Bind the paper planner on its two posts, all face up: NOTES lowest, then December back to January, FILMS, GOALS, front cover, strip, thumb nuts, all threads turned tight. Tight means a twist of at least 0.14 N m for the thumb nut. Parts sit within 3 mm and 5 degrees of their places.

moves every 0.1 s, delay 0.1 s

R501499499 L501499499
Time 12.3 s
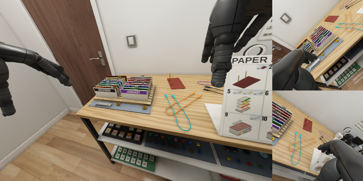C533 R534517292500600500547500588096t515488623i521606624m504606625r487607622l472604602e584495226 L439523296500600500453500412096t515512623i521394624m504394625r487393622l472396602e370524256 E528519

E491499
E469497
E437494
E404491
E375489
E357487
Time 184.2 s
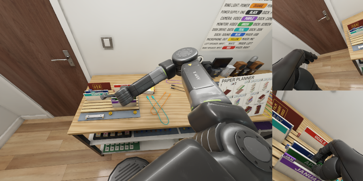C546 R482619352499598519494481598000t515539624i524553625m506554625r490540561l479540555e554547341 L391525247500600500548500412096t515512623i521394624m504394625r487393622l472396602e394514157 E470544

R501498501r500501497l500500498
R500489501
R500473501r500501497l500501498
R500457501
R501447500
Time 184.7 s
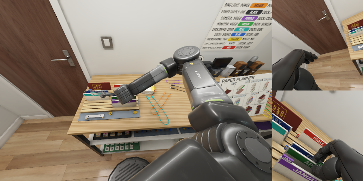C546 R482612352499598519494481598000t515539624i524553625m507554625r490541558l478540553e556541339 L391525247500600500548500412096t515512623i521394624m504394625r487393622l472396602e394514157 E470544

R501443500r500501499l500501499
R506448504497503503500
R516458513493508507500
R526472521488512512500
R533485525484515515500
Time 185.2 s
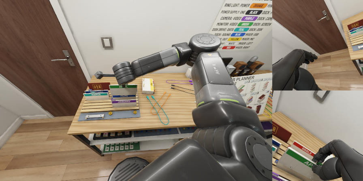C546 R486588355493599513502487599000t515539624i524553625m507554625r490542556l478542551e569533335 L391525247500600500548500412096t515512623i521394624m504394625r487393622l472396602e394514157 E470544

R537494527482517517500e550511484
R537497527482518517500
R536499527483518517500
R535502526483517516500
R536505526483517517500
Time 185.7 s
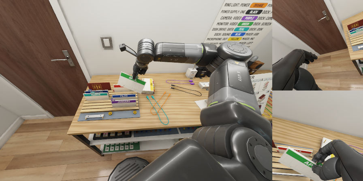C546 R502585366464593490530521593000t515539624i524553625m507554625r490542556l478542551e590540326 L391525247500600500548500412096t515512623i521394624m504394625r487393622l472396602e393514157 E470544

R536508526483517517500
R536511526482518517500
R535512525483518516500
R536514525483518517500
R535516524483517517500
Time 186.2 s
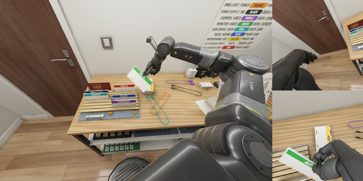C546 R520589378434572481543558569000t515539624i524553625m507554625r490542556l478542551e601547318 L391525247500600500548500412096t515512623i521394624m504394625r487393622l472396602e393514157 E470544

R535518524482517517500
R535518524483518516500
R535521523483518516500
R534524523483517517500
R532530521483517516500e496507504
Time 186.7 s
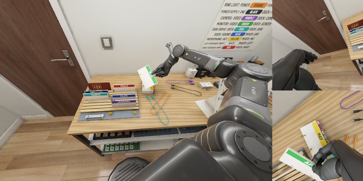C546 R537598390411543487537587534000t515539624i524553625m507554625r490542556l478542551e604552316 L391525247500600500548500412096t515512623i521394624m504394625r487393622l472396602e393514157 E470544

R529536520485516515500
R525539518487514513500
R522542515488512511500
R517535512491509509500t502516493i498493497r499501499
R512526508493507506500
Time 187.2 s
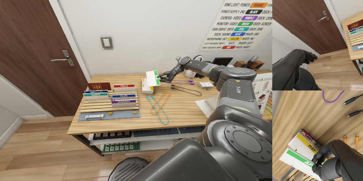C546 R551616399402518503518598504000t515539624i524553625m507554625r490542556l478542551e597560322 L391525247500600500548500412096t515512623i521394624m504394625r487393622l472396602e393514157 E470544

R506514505496504503500
hold
R499500500500501500500
hold
hold
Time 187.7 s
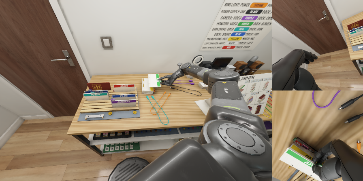C546 R553621401401514507514599499000t515539624i524553625m507554625r489543556l478542551e595562323 L391525247500600500548500412096t515512623i521394624m504394625r487393622l472396602e393514157 E470544

hold
hold
hold
R498499500
hold
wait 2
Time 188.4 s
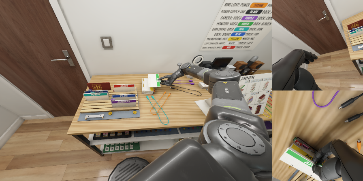C546 R553621401401514507514599499000t515539624i524553625m507554625r489543556l478542551e595562323 L391525247500600500548500412096t515512623i521394624m504394625r487393622l472396602e393514157 E470544

R491496501499499500500
R483494502497498500500
R476494503496498500500
R475496504496498500500
R480499502
R488502500
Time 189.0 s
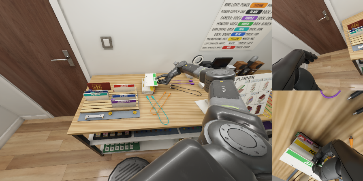C546 R544620403401514504514599494000t515539624i524553625m507554625r489543556l478542551e590563327 L391525247500600500548500412096t515512623i521394624m504394625r487393622l472396602e393514157 E470544

R494504498
R496504498
R497503499
R497503500
R497503500
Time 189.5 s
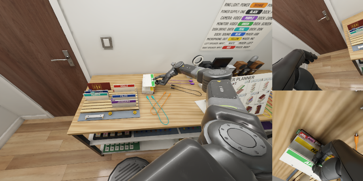C546 R541622402401514504514599494000t515539624i524553625m507554625r489543556l478542551e590563327 L391525247500600500548500412096t515512623i521394624m504394625r487393622l472396602e393514157 E470544

R497503499
R498502500500500499500
R499501500500500497500
R499500500500500496500
R500501500500500495500
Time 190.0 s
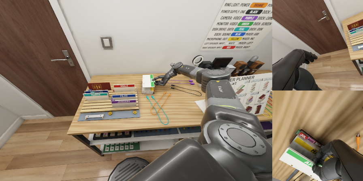C546 R540623402401517504516598494000t515539623i524553625m507554625r489543556l478542551e589563327 L391525247500600500548500412096t515512623i521394624m504394625r487393622l472396602e393514157 E470544

R500502500500500495500
R499502500500500496500
hold
hold
hold
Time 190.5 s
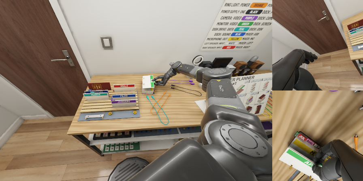C546 R541624402403522504522597494000t515539623i524553625m507554625r489543556l478542551e589562327 L391525247500600500548500412096t515512623i521394624m504394625r487393622l472396602e393514157 E470544

R499502500500500495500
R499504500500500492500
R499505500500500491500
R499504500499500491500e496492503
R499502500
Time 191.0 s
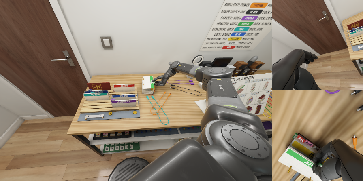C546 R541627402405532504532595494000t515539623i524553625m507554625r489543556l478542551e589560328 L391525247500600500548500412096t515512623i521394624m504394625r487393622l472396602e393514157 E470544

R500500500500500498500
R500500500
hold
hold
Rt501509497i499497499m499497499
Rt501500500i500499500m500499500
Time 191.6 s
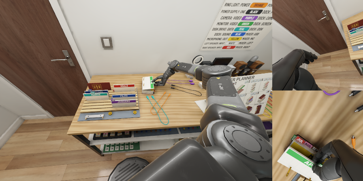C546 R540627402407535503535593493000t515539623i524553625m507554625r489543556l478542551e588559328 L391525247500600500548500412096t515512623i521394624m504394625r487393622l472396602e393514157 E470544

Rt500499500i500501500m500501500
Rt500498500i500501500m500502500
Rt500499500i500502500m500503500
Rt500499500i500502500
hold
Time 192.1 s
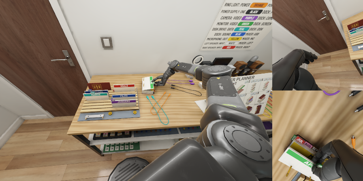C546 R541627402407535503535593493004t515537624i525555625m507557625r489543556l478542551e588559328 L391525247500600500548500412096t515512623i521394624m504394625r487393622l472396602e393514157 E470544

hold
hold
Rt500501500
R503499500
R511498500
R516496499500499499500
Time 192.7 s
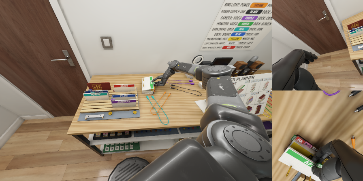C546 R542627402407535503535593494005t515537624i525557625m507558625r489543556l478542551e589559328 L391525247500600500548500412096t515512623i521394624m504394625r487393622l472396602e393514157 E470544

R518492497501499499500
R505483494504496497500
R485472491507491494500r500500501
R465463488510487491500t500499500i500502500m500501500r500499502l500500503
R455459486512485489500t500498500i499502500r500498506l501498505
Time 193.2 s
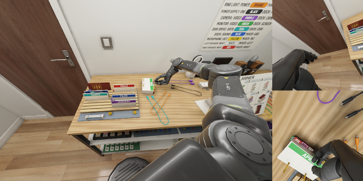C546 R542619399409541498541591503005t515537624i525557625m507558625r489543556l478542551e594553324 L391525247500600500548500412096t515512623i521394624m504394625r487393622l472396602e393514157 E470544

R448463484514483487500r500499504l500499503
R444470482515482486500r501497504l501497504e489479507
R440480481516481486500r501498503e481480511 Le500498499
R440488480516480486500r500499503l501499504e474482514
R439495479516480485500r500500502l501500502
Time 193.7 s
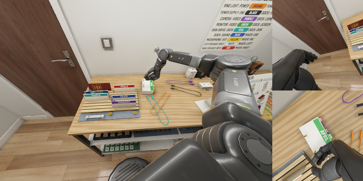C546 R516606391424563486554574540008t515535624i524559625m507558625r490539563l479538557e588544328 L391526247500600500548500412096t515512623i521394624m504394625r487393622l472396602e393514157 E470544

R439495479516480485500t500499501r500500502
R439495480516480486500r500500502l500501501
R439496479516480486500r500501501
R439496478516480485500r500501501e444482513
R440496478516481485500e440482509
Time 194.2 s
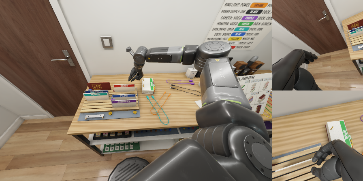C546 R486604380450585484549543576009t515534625i524559625m507559625r490540566l479539560e565536337 L391525247500600500548500412096t515512623i521394624m504394625r487393622l472396602e394513157 E470544

R439496478517480486500e435484505
R439497478517480486500e434488500
R440497478516480486500e432488494
R440498477516480486500e431492489
R443500478516481486500e436499486
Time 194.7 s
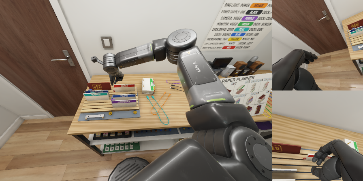C546 R456603370478598497525508596009t515534625i524559625m507559625r490540566l479539560e532529336 L391525247500600500548500412096t515512623i521394624m504394625r487393622l472396602e394514157 E470544

R448505480515483487500e444513487
R457511483513485490500e454518488
R467518487510489492500
R477520491507492494500
R484517494505494496500e483519494
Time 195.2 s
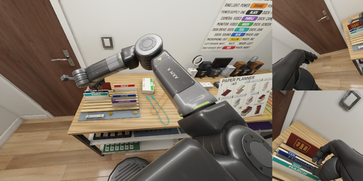C546 R434608362497599516498484599009t515534625i524559625m507559625r490540566l479539560e509536330 L392525247500600500547500412096t515512623i521394624m504394625r487393622l472396602e395513157 E470544

R491511496e492518499
R497505498501498500500e496510500
Re499502500
hold
hold
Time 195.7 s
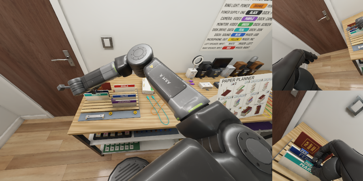C546 R430613361499598519493481598009t515534625i524559625m507559625r490540566l479539560e507541330 L392525247500600500548500412096t515512623i521394624m504394625r487393622l472396602e394514157 E470544

hold
hold
R502499500
hold
R502499501
hold
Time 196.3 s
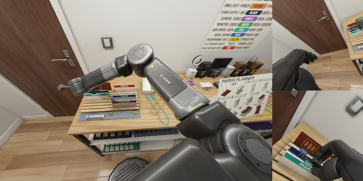C546 R431613361498598519493481598009t515534625i524559625m507559625r490540566l479539560e507541330 L392525247500600500548500412096t515512623i521394624m504394625r487393622l472396602e394514157 E470544

hold
R501499500
R501500500
R501505500
R500511501500501500500
R500514501
R500512501
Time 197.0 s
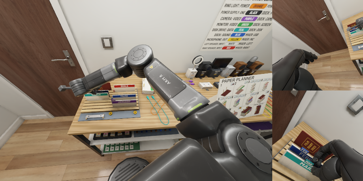C546 R430616361499598519494481598009t515534625i524559625m507559625r490540566l479539560e506543330 L392525247500600500548500412096t515512623i521394624m504394625r487393622l472396602e394514157 E470544

R501509501
R502507500
R502504500
R501502500m500501500
hold
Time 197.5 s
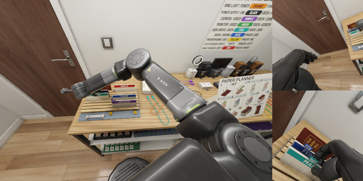C546 R430619362498598519494480598009t515534625i524559625m507559625r490540566l479539560e506545330 L392525247500600500548500412096t515512623i521394624m504394625r487393622l472396602e394514157 E470544

hold
Rt500504499i500497500m500498500
Rt500506499i500495500m500496500
Rt500506500i500495500m500496500
Rt500504500i500495500m500495500
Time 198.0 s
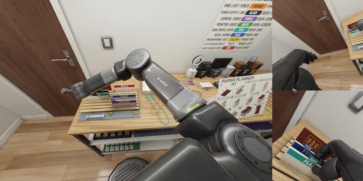C546 R430619362499598520494480598003t515538624i524555626m507556625r490540566l479539560e505545330 L392525247500600500548500412096t515512623i521394624m504394625r487393622l472396602e394514157 E470544

Rt500499500i500499500m500496500
Rt500503499i500498499m499500500
Rt501510497i499495498m499498499r500500499l500500499
Rt502517494i498493497m499496497r500500497l500500497
Rt502519493i498491496m500493496l501500497
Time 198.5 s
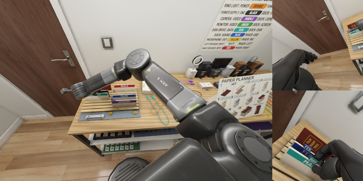C546 R430620362499598520494480598000t515540624i524555626m506555625r490540565l479539559e505545330 L392525247500600500548500412096t515512623i521394624m504394625r487393622l472396602e394514157 E470544

Ri497490496m500492496r500500497
Rt502516494r500500497l501501498
Rl500500498
R501499501r500500497l500500498
R501490501r500500497l500500498
R501479501
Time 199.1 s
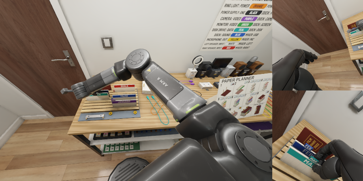C546 R430619362499598519494481598000t515541624i523555626m507555625r491540560l479540555e506544330 L392525247500600500548500412096t515512623i521394624m504394625r487393622l472396602e394514157 E470544

R501461501r500501497l500501498
R502450500
R502441500
R505443500499501501500r499501499l500501498
R521453507494506505500
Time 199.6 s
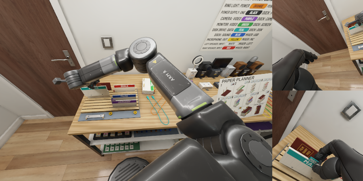C546 R431597362498598519494481598000t515541624i523554626m507555625r491541557l479541552e510531330 L392525247500600500548500412096t515512623i521394624m504394625r487393622l472396602e394514157 E470544

R540468516488511511500
R556482522484515515500r500502499
R563490524482517517500
R564495523482518517500
R563498522481519518500
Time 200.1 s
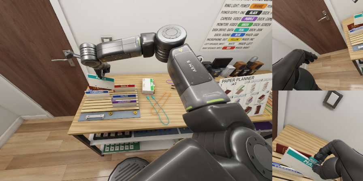C546 R453585369478598499518505598000t515541624i523554626m507555625r490543556l478542551e542529337 L392525247500600500547500412096t515512623i521394624m504394625r487393622l472396602e394514157 E470544

R561501521481518517500
R562503522482518517500
R563508522482518517500
R564511522482518518500
R564514521482517518500
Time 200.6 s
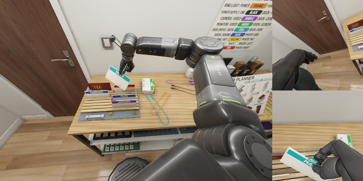C546 R483587379446582483540543581000t515541624i523554626m507555625r490543556l478542551e575539334 L391525247500600500548500412096t515512623i521394624m504394625r487393622l472396602e394514157 E470544

R563516521482517517500
R563517521481518517500
R562517520481518517500
R561518520482518518500e531513480
R560520520483518517500
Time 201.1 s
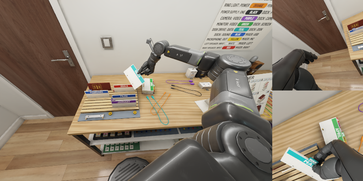C546 R511593387420558482542575552000t515541624i523554625m507555625r490543556l478542551e593548325 L391525247500600500548500412096t515512623i521394624m504394625r487393622l472396602e393514157 E470544

R558524519483517516500
R552528516484515515500
R546534514486514514500
R539535513488513512500
R534537511490511510500
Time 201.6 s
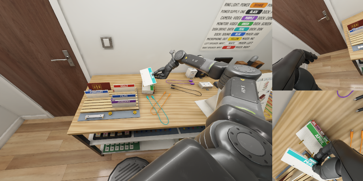C546 R541607397404526497525596515000t515540624i523554625m507555625r490543556l478542551e600556319 L391525247500600500548500412096t515512623i521394624m504394625r487393622l472396602e393514157 E470544

R530536509491509508500
R522528507493507506500
R515519505495505504500
R506508502498503502500
R501502501
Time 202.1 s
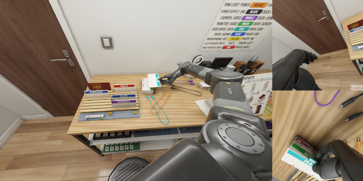C546 R553621401401514507514599500000t515540624i523554625m507555625r490543556l478542551e596563322 L391525247500600500548500412096t515512623i521394624m504394625r487393622l472396602e393514156 E470544

hold
hold
hold
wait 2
R498499500
R497499499
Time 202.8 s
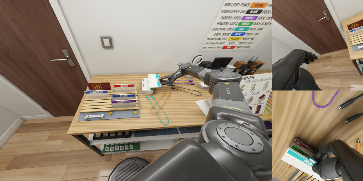C546 R553621401401514508514599499000t515540624i523554625m507555625r490543556l478542551e596563322 L391525247500600500548500412096t515512623i521394624m504394625r487393622l472396602e393514157 E470544

hold
R499500500
hold
hold
R491496502498500501500
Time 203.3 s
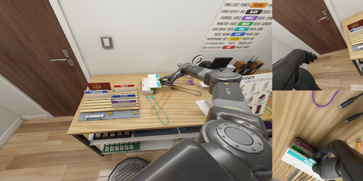C546 R553621401401514508514599499000t515540624i523554625m507555625r490543556l478542551e596563322 L391525247500600500548500412096t515512623i521394624m504394625r487393622l472396602e393514157 E470544

R482494503t501516494i499492497m499492496
R476493505497501501500
R476496504497501501500
R480499502
R488502500
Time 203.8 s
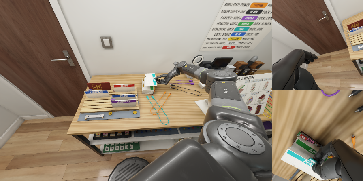C546 R543619403401513508512599495000t515540624i524554625m506555625r490543556l478542551e593563325 L391525247500600500548500412096t515512623i521394624m504394625r487393622l472396602e394514157 E470544

R493503499
R496504499
R497504499
R497503500
R497503499
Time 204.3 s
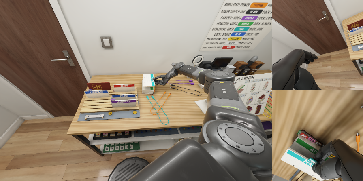C546 R541622403401513508512599495000t515540624i524554625m506555625r490543556l478542551e592564325 L391525247500600500548500412096t515512623i521394624m504394625r487393622l472396602e393514157 E470544

R498503499
R499502500500500498500
R499501501500500497500e498495502
R499501500500500496500
R499501500500500495500
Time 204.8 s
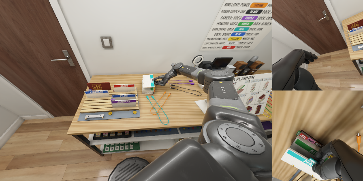C546 R541623402402516508516599495000t515540624i524554625m506555625r490543556l478542551e591563325 L391525247500600500548500412096t515512623i521394624m504394625r487393622l472396602e394514157 E470544

R499502500500500495500
R499501500500500496500
hold
R500500500
hold
